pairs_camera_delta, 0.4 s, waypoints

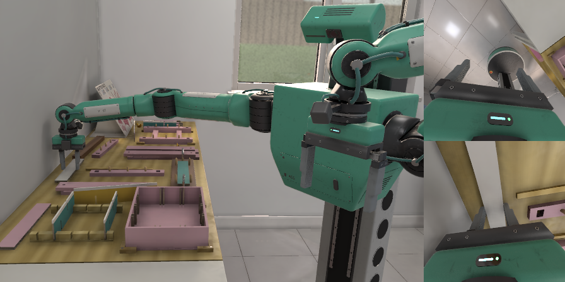R -546 98 1455, -3 97 24, 100 1 9, 42. L 206 83 624, -3 97 25, -62 -22 75, 110. Base. Camera 506, 4 -97 -25

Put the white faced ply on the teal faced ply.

R: position x=+23 y=-67 z=-20 rotation rx=+0.0 ry=+0.0 rz=+0.0 grip=-2 | L: position x=+0 y=+0 z=+0 rotation rx=+0.0 ry=+0.0 rz=+0.1 | base forward=+0 left=+0 turn_left=+0.0
